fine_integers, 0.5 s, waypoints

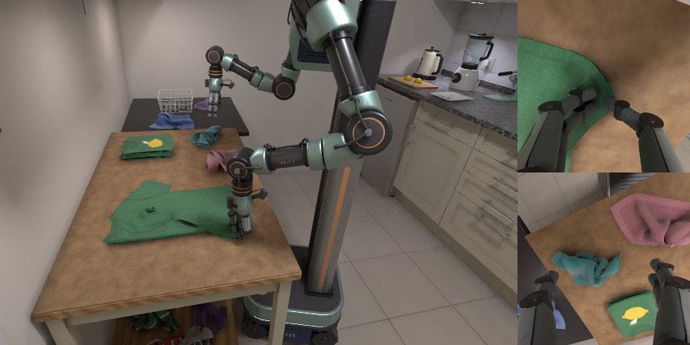R 429 -261 179, 0 0 -100, 0 100 0, 126, tips 0 -75 146, 12 74 147, -12 74 147. L 224 357 18, 0 -1 -100, -53 85 -1, 11, tips 0 11 146, 12 -19 147, -12 -16 147. Base. Camera 135 1052 632, 5 -86 -50, -99 -9 5
42882,-26117,17940,1,31395,30,12610,0,-7489,14559,1151,7363,14674,-1151,7363,14674,22374,35665,1818,-8608,30187,-140,1148,0,1149,14550,1152,-1851,14671,-1152,-1567,14709,0,0,0

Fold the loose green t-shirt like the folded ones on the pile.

42894,-26056,17957,1,31400,25,12610,0,-7487,14560,1151,7360,14675,-1152,7360,14675,22176,35972,1549,-8631,30237,-8,238,0,249,14565,1151,-1794,14666,-1151,-1474,14698,0,1,0
